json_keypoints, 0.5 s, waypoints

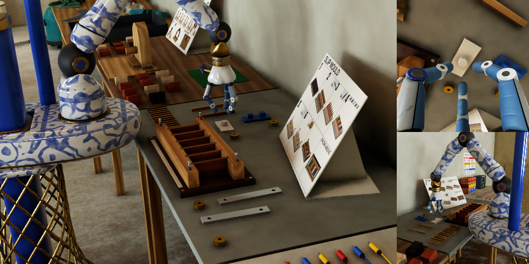R 505 63 931, 0 0 -100, 100 4 0, 38, tips 0 -27 147, 23 13 146, -23 13 146. Base. Camera 174 -1885 1638, 12 92 -37, 99 -15 -7
{"arm": {"points": [505.8, 63.0, 1050.7, 476.5, 62.1, 930.8, 534.3, 64.6, 930.6], "thumb": [0.0, -27.2, 146.6], "index": [23.3, 13.4, 146.4], "middle": [-23.1, 13.2, 146.4]}, "base": [0.0, 0.0, 0.000]}

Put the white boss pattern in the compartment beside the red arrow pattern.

{"arm": {"points": [505.7, 64.2, 1004.6, 476.5, 62.0, 884.7, 534.3, 65.0, 884.5], "thumb": [0.0, -27.6, 146.7], "index": [23.3, 12.9, 146.7], "middle": [-23.2, 13.2, 146.5]}, "base": [-0.1, 0.0, 0.000]}
